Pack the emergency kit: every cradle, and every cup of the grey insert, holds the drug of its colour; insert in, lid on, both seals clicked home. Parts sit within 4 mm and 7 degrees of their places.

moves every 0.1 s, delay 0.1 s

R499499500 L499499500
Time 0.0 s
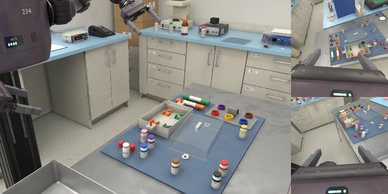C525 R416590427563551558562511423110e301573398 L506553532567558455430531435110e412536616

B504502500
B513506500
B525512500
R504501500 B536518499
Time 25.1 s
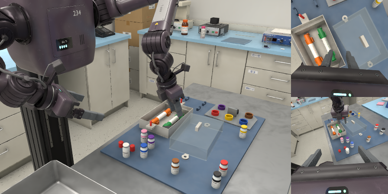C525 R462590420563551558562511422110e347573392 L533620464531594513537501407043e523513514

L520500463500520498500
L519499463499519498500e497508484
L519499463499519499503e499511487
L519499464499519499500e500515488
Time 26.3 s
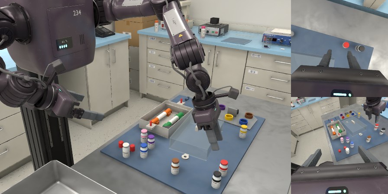C525 R462590420563551558562511422110e346573392 L558621415534593483455500411046e518525495

L508513483499511499500
L503510493
hold
hold
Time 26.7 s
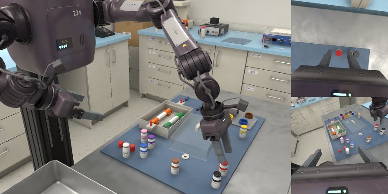C525 R462590420563551558562511422110e346573392 L561625408532592478443500418046e514531488

hold
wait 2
L500500503
hold
hold
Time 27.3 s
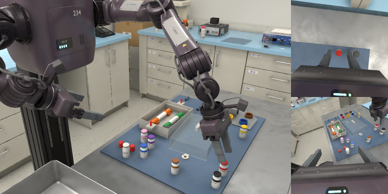C525 R462590420563551558562511422110e346573392 L561625408532592478443500418046e514531489

hold
L500508501500501500500
L500518501500501500491e497520495
L500522501
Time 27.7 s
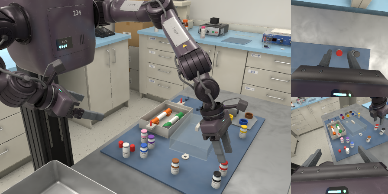C525 R462590420563551558562511422110e346573392 L561628408532592478443500418046e514535488

L500519502
L499514502
L499509502
L499504502
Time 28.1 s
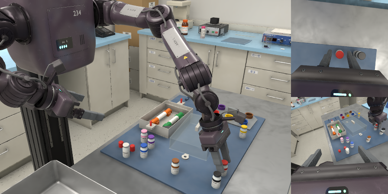C525 R462590420563551558562511422110e346573392 L561636408532592478443500418037e513540487

L499501502
hold
L500499502500500500482
hold
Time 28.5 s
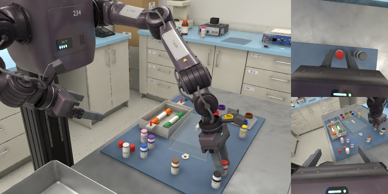C525 R462590420563551558562511422110e346573392 L561636408532592478443500418030e513540487

hold
hold
L499497502
L499487503500499500500
L501475506500498500500
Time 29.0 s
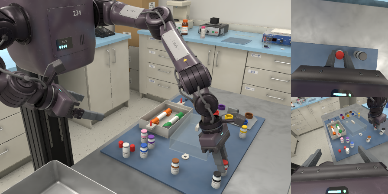C525 R462590420563551558562511422110e346573392 L561636408532592478443500418023e514539487

L503468520500497500500
L505467535500496500500
L508474546500495500500
L509484552500494501500
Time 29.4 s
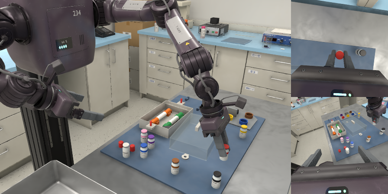C525 R462590420563551558562511422110e346573392 L563622418533592480447500415023e521527501

L509492554500494501500
L509496553500495500500
L509499554500495500500e511500545
L509499554500495500500e508503546
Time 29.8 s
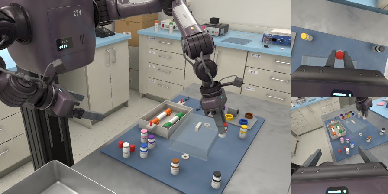C525 R462590420563551558562511422110e346573392 L567619439534592482454500411023e526523517

L509499555500494500500e504501544
L509500555500494500500e500498543
L509500554500495500500e498503544
L509499553500495500500e496510545
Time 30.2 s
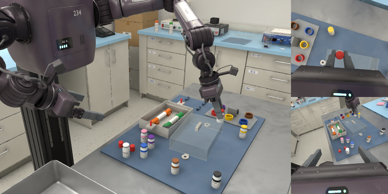C525 R462590420563551558562511422110e346573392 L571619465536592485462500407023e528524543

L509499554500495501500
L509500554500495500500
L509503553501494500500
L508508549501494500500
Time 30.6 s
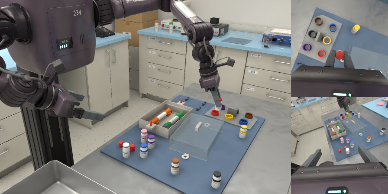C525 R462590420563551558562511422110e346573392 L575620489537592488470500405023e523527563

L506517535500496500500e492515521
L503524520500498500500
L501516508
L499504502
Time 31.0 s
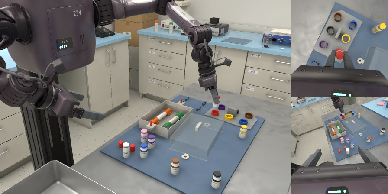C525 R462590420563551558562511422110e347573392 L578628502537592490475500403023e521532569

hold
L498499500500499500500
L499499500
hold
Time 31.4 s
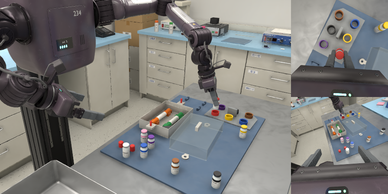C525 R462590420563551558562511422110e347573392 L578628502537592491475500403023e521532569

hold
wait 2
L498498499
hold
hold
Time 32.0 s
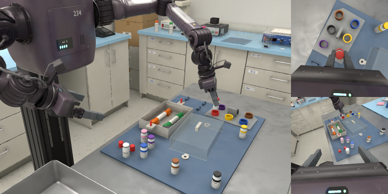C525 R462590420563551558562511422110e347573392 L578628502537592491475500403023e521532569

hold
L500505500500500499500
L500510500
L499512501
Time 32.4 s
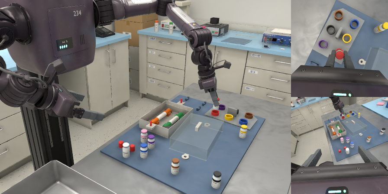C525 R462590420563551558562511422110e347573392 L578629501538592491475500403023e521533568

L499511500
L499510500
L499508500500500500510
L499504501500500500509
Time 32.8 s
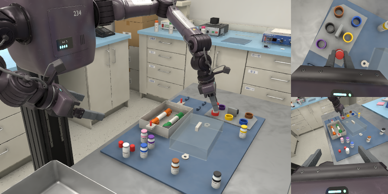C525 R462590420563551558562511422110e347573392 L578635501538592491475500403023e522534566

hold
hold
hold
hold
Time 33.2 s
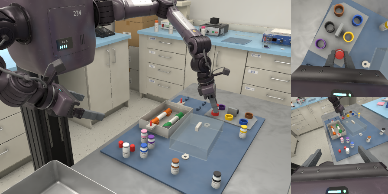C525 R462590420563551558562511422110e347573392 L578635501538592491475500403032e522535567

L499497500
L499487500
L498475499
L493466496500502500500
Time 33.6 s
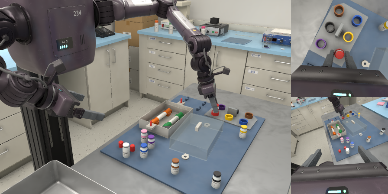C525 R462590420563551558562511422110e347573392 L578632501538592491475500403032e521533568

L486465490501505500500
L474477479501509500500e500490498
L463492469500512501505e504493491
L457499465500513501500e507496485
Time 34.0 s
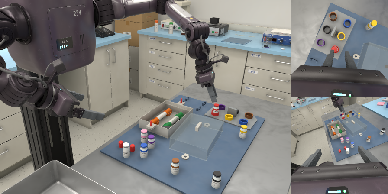C525 R462590420563551558562511422110e347573392 L570620494536592487466501406032e521530568

L457500465500513501510e508497482
L457500465500513501500e509497479
L457500466500514501506e509497477
L456500466500514501500e509496473
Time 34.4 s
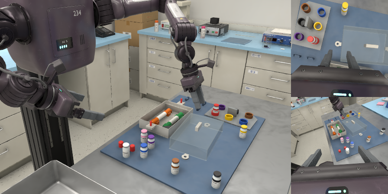C525 R462590420563551558562511422110e346573392 L551620479532593481448501415045e524528560

L456500466500513501500
L457499466500513501500
L457499466501514501500
L457499466501514501500
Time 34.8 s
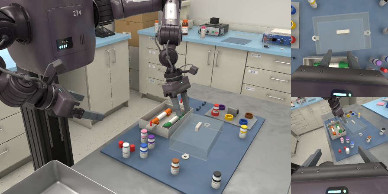C525 R462590420563551558562511422110e347573392 L532620463526593475431500427045e528527546

L457500466500513501500e503497458
L457500467500513500500
L459501469500513500500
L469508476500511501500
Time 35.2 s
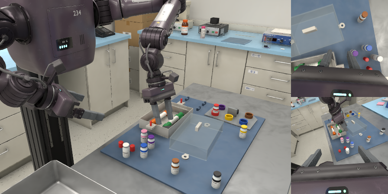C525 R462590420563551558562511422110e347573392 L514621448521594472418501443045e529526527

L480514485500507501500
L490510494500504500500
hold
hold
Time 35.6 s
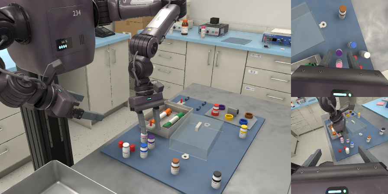C525 R462590420563551558562511422110e347573392 L506625442517594470413501451045e528529521

hold
L500500501
hold
L500505501
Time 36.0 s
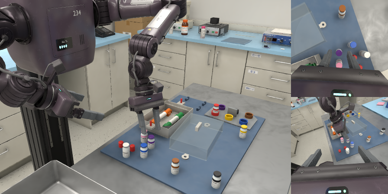C525 R462590420563551558562511422110e347573392 L506625442517594470413501451045e528529521

L501514502499499501500
L501520502499499501492
L501520501
L499517501
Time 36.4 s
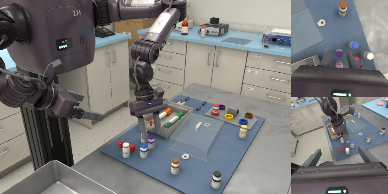C525 R462590420563551558562511422110e347573392 L507632442517594470413499451045e528534521

L499513502e500506496
L499507501500500500500e499501496
L500502501
hold
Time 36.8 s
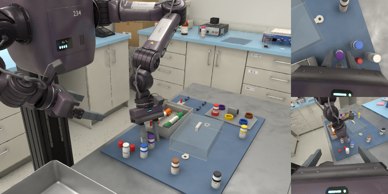C525 R462590420563551558562511422110e346573392 L506636442517594470413500451037e528535519

hold
L500499501500500500482
hold
hold
hold
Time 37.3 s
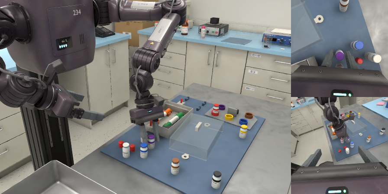C525 R462590420563551558562511422110e346573392 L506637442517594470413500451037e528535519

hold
hold
hold
hold
L500492502
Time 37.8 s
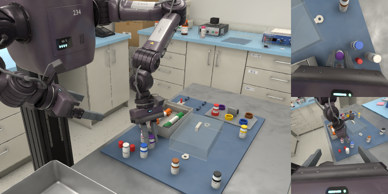C525 R462590420563551558562511422110e346573392 L506637442517594470413500451023e528535519

L501480503500498500500
L508470509500494500500
L519465518500490500500
L530468527500489500500
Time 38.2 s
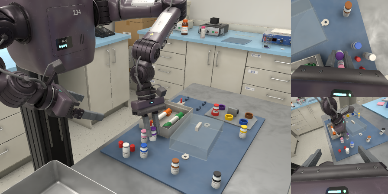C525 R462590420563551558562511422110e346573392 L511625445519594471418500443023e529529525

L537477534500488500500
L540486537500488500500
L541492538500488500500e496497541
L541496538500488500500e494499537
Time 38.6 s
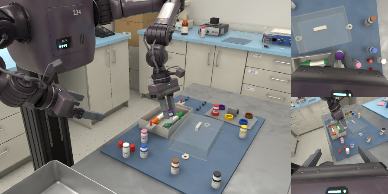C525 R462590420563551558562511422110e346573392 L528618461524594475429499430023e528526545

L542498537500487499500e492500537
L542499538500488499500
L541499538501488500500
L541499538500487500500
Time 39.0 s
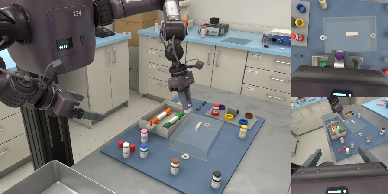C525 R462590420563551558562511422110e347573392 L546617477528594480444499417023e524527561

L541499538500487500500
L541499538500488500500
L541499537501488499500e494500512
L541500537501488499500
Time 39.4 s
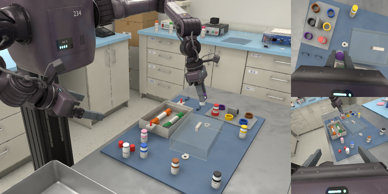C525 R462590420563551558562511422110e347573392 L565618494531594486460500408023e520529570

L541500537500488499500
L540503537500488500500
L540508536500488500500
L532516529500489499500
